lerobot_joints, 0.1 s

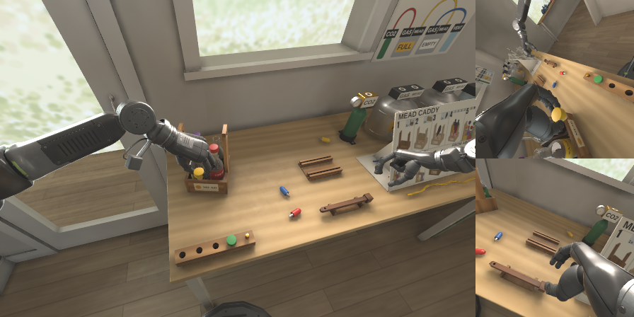R joints 55 83 -71 75 128 -48 -32, 434 -519 149, -6 33 -94, 99 17 0, 36, tips 15 21 124, 24 72 125, 6 72 125, -10 40 66, -21 39 60. L joints 79 40 -81 97 102 -60 -50, 457 70 213, 17 -3 -99, 14 99 0, 23, tips 15 -28 124, 24 -66 125, 6 -65 125, -10 -43 56, -22 -42 50. Torso joints 382. Base. Head -5 46. Camera 72 -9 655, 69 -6 -72, -9 -100 0
{"right_j1.pos": 54.5, "right_j2.pos": 83.3, "right_j3.pos": -70.8, "right_j4.pos": 74.6, "right_j5.pos": 128.4, "right_j6.pos": -47.5, "right_j7.pos": -32.4, "right_grip.pos": 37, "right_thumb_x.pos": 14.9, "right_thumb_y.pos": 21.1, "right_thumb_z.pos": 124.2, "right_index_x.pos": 24.2, "right_index_y.pos": 71.7, "right_index_z.pos": 125.3, "right_middle_x.pos": 6.4, "right_middle_y.pos": 72.3, "right_middle_z.pos": 125.4, "right_ring_x.pos": -9.8, "right_ring_y.pos": 39.9, "right_ring_z.pos": 66.4, "right_little_x.pos": -21.2, "right_little_y.pos": 39.1, "right_little_z.pos": 59.5, "left_j1.pos": 78.6, "left_j2.pos": 40.1, "left_j3.pos": -80.5, "left_j4.pos": 97.3, "left_j5.pos": 102.1, "left_j6.pos": -60.3, "left_j7.pos": -50.2, "left_grip.pos": 23, "left_thumb_x.pos": 15.2, "left_thumb_y.pos": -27.8, "left_thumb_z.pos": 123.9, "left_index_x.pos": 23.9, "left_index_y.pos": -66.1, "left_index_z.pos": 125.4, "left_middle_x.pos": 6.3, "left_middle_y.pos": -64.5, "left_middle_z.pos": 125.2, "left_ring_x.pos": -10.3, "left_ring_y.pos": -42.7, "left_ring_z.pos": 55.6, "left_little_x.pos": -21.9, "left_little_y.pos": -41.9, "left_little_z.pos": 50.4, "t1.pos": 381.6, "forward.pos": 0.0, "left.pos": 0.0, "turn_left.pos": 0.0, "pan.pos": -5.1, "tilt.pos": 45.9}

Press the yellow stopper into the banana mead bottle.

{"right_j1.pos": 54.6, "right_j2.pos": 83.3, "right_j3.pos": -70.8, "right_j4.pos": 74.6, "right_j5.pos": 128.4, "right_j6.pos": -47.5, "right_j7.pos": -32.4, "right_grip.pos": 38, "right_thumb_x.pos": 15.2, "right_thumb_y.pos": 20.9, "right_thumb_z.pos": 124.2, "right_index_x.pos": 24.2, "right_index_y.pos": 71.7, "right_index_z.pos": 125.3, "right_middle_x.pos": 6.5, "right_middle_y.pos": 72.3, "right_middle_z.pos": 125.4, "right_ring_x.pos": -9.8, "right_ring_y.pos": 39.9, "right_ring_z.pos": 66.4, "right_little_x.pos": -20.8, "right_little_y.pos": 39.3, "right_little_z.pos": 58.8, "left_j1.pos": 82.7, "left_j2.pos": 38.4, "left_j3.pos": -78.8, "left_j4.pos": 91.2, "left_j5.pos": 101.1, "left_j6.pos": -62.0, "left_j7.pos": -44.0, "left_grip.pos": 7, "left_thumb_x.pos": 17.1, "left_thumb_y.pos": -47.2, "left_thumb_z.pos": 117.9, "left_index_x.pos": 22.5, "left_index_y.pos": -56.5, "left_index_z.pos": 122.4, "left_middle_x.pos": 5.7, "left_middle_y.pos": -55.0, "left_middle_z.pos": 121.6, "left_ring_x.pos": -10.5, "left_ring_y.pos": -42.4, "left_ring_z.pos": 55.8, "left_little_x.pos": -21.5, "left_little_y.pos": -41.9, "left_little_z.pos": 50.4, "t1.pos": 381.7, "forward.pos": 0.0, "left.pos": -0.1, "turn_left.pos": 0.0, "pan.pos": -5.1, "tilt.pos": 45.9}
